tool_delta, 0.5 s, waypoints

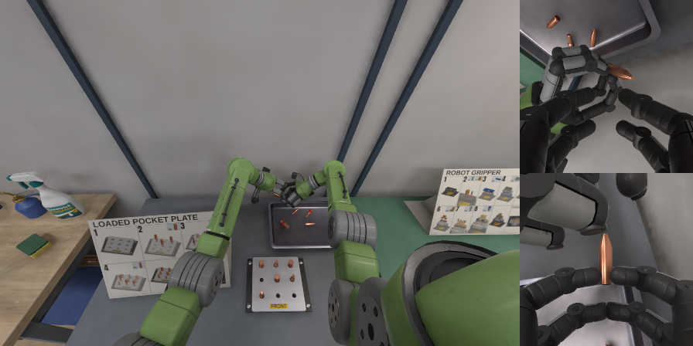R 100 662 532, -74 67 1, 8 8 99, 6, tips 19 -11 131, 18 11 131, -18 6 130, -18 -6 130. L 74 582 530, 55 74 38, -76 25 60, 22, tips 18 19 147, 18 -19 147, -18 -18 146, -18 18 146. Base. Camera 770, 0 68 73, 100 0 0

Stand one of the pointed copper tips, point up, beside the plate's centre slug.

R506502506478550502494t500505497i501490494m500491495r500509495 L500500500500500500501i500500500m500501500r500499500 B500500500
